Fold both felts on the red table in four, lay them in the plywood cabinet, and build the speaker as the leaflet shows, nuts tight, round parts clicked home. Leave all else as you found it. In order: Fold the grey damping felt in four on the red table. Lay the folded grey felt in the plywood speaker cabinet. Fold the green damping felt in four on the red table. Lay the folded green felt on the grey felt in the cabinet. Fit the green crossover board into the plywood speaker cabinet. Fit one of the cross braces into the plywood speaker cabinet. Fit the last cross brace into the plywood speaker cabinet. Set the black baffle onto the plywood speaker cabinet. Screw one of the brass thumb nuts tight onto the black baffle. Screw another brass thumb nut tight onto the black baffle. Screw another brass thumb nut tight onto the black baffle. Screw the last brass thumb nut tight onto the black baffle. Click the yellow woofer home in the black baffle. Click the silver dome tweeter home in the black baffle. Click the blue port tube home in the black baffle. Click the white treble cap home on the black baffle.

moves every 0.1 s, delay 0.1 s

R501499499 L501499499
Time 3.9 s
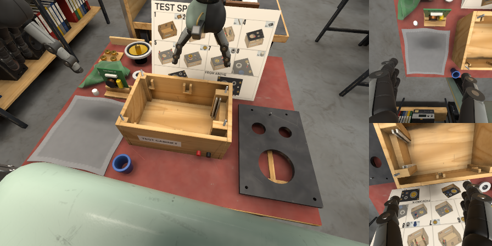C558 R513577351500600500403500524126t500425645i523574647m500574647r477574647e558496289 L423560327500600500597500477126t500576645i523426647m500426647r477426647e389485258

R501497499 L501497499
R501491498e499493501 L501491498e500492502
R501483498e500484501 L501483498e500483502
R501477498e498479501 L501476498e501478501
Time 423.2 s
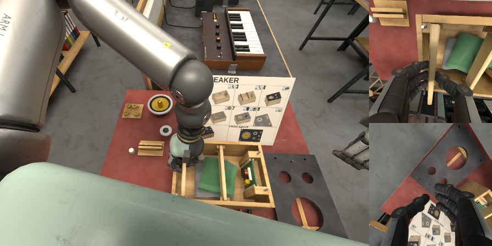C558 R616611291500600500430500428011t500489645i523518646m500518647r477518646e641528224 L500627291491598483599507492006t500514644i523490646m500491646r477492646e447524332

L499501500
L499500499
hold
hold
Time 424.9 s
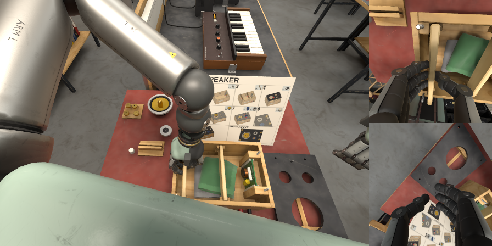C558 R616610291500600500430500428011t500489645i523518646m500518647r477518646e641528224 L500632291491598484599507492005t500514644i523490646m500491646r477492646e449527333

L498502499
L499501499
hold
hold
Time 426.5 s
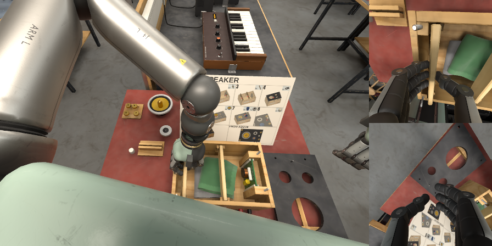C558 R616610291500600500430500428011t500489645i523518646m500518647r477518646e641528223 L500635291487598483599512492009t500518644i523490646m500491646r477492646e453529333

Lt500516498i500500499m500499500r500499500
Lt500501500m500499500r500499500
Lt500493502m500500499
Lt500490502m500501500
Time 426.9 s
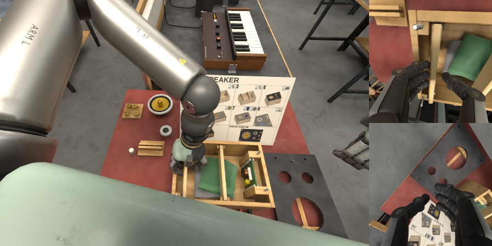C558 R616610291500600500430500428011t500489645i523518646m500518647r477518646e641528224 L500635291487598483599512492023t500532643i523490646m500491646r477491646e453529333

Lm500501500r500501500
hold
hold
hold
hold
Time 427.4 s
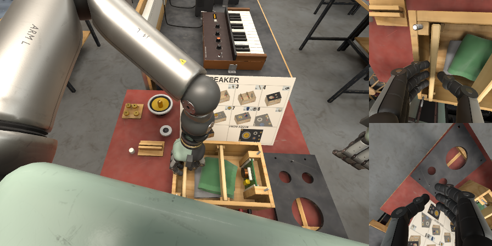C558 R616610291500600500430500428011t500489645i523518646m500518647r477518646e641528224 L500635291487598483599512492015t500523644i523490646m500490646r477491646e453529333

L499497499501500501500
L498496499503500501500
L498494499504500502500
L498493499504500502500
L499493499505500503500t500501500
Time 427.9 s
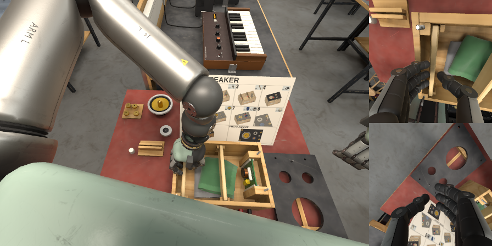C558 R616610291500600500430500428011t500489645i523518646m500518647r477518646e641528223 L500634291485598487599514493014t500523644i523490646m500491646r477492646e455527332

L500494499506501503500
L502494498506501503500
L503495498505500503500t500501501
L504498498503500502500
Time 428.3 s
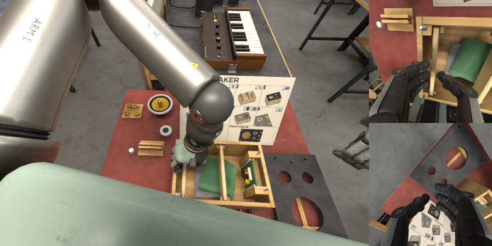C558 R616610291500600500430500428011t500489645i523518646m500518647r477518646e641528224 L500631291481598495598519493015t500524644i523490646m500491646r477492646e462523330

L504500499
L504501499
L503501499
hold
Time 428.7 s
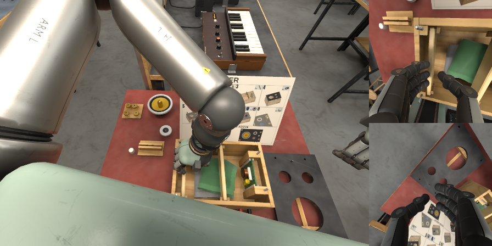C558 R616610291500600500430500428011t500489645i523518646m500518647r477518646e641528224 L503631290479598497598521494015t500524645i523490646m500491646r477492646e467523329

hold
hold
L499500500
L499501500
L499502499
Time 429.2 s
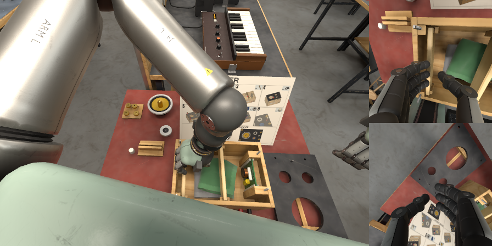C558 R616610291500600500430500428011t500489645i523518646m500518647r477518646e641528224 L503631290479598497598521494015t500524645i523490646m500491646r477492646e467523329

L499503499
L499504499
L498503499
L498503499
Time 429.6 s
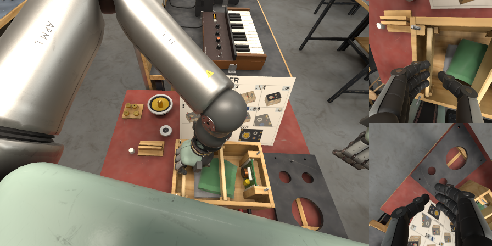C558 R616610291500600500430500428011t500489645i523518646m500518647r477518646e641528224 L503633290479598497598521494015t500524645i523490646m500491646r477492646e468524329

L499503499
L499504499
L499503499
L499502499
